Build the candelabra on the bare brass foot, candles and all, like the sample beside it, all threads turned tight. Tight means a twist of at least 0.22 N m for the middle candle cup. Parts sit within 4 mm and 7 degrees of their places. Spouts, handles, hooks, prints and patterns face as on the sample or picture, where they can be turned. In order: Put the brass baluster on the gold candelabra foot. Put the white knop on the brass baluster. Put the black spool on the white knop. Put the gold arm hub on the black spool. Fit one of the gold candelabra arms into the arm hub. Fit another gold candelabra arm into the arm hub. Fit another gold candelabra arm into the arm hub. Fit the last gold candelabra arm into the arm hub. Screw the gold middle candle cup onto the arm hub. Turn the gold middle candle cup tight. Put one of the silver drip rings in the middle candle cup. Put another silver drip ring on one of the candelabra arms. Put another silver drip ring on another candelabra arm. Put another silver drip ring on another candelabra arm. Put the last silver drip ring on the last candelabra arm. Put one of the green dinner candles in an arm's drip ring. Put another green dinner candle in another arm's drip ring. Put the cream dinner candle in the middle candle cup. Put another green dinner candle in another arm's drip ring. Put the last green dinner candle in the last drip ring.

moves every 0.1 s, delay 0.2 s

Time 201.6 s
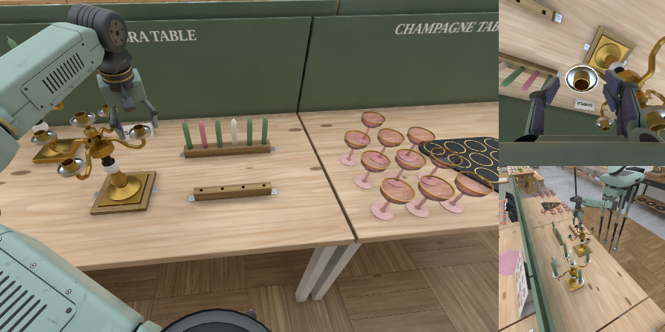C545 R424588376489598516412498453075e416549279

R525489539512508505500
R527507546513509505500
R525527544511508504500
R519542535510506502500
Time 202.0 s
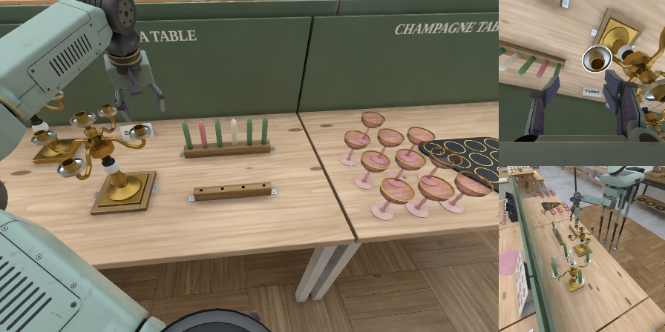C545 R431580385486595528408498460075e419546283

R516551528508505502500
R512557523507505502500e494534508
R510558519506504501500
R506558518506503500500
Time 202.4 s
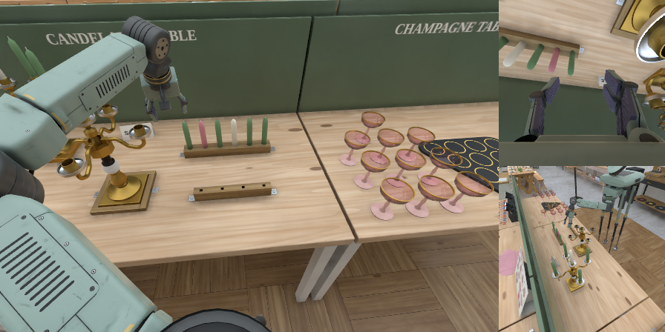C545 R440594401485590542405499469075e420554291

R504554517505503500500
R502544515504502501500
R500532514
R499517509501501500500
